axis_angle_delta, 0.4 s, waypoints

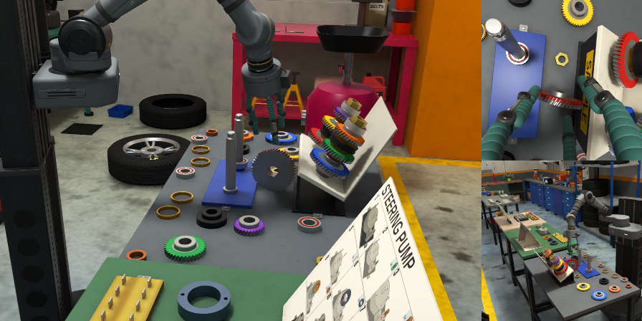R 558 -137 131, 23 26 -94, 81 48 33, 69. Base. Camera 216 -1430 583, 18 91 -38, 98 -19 2

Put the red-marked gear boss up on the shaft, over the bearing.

position: 1.3 3.2 0.5; rotation: -0.88 0.35 0.32 27.9
base: 0.0 0.0 0.0
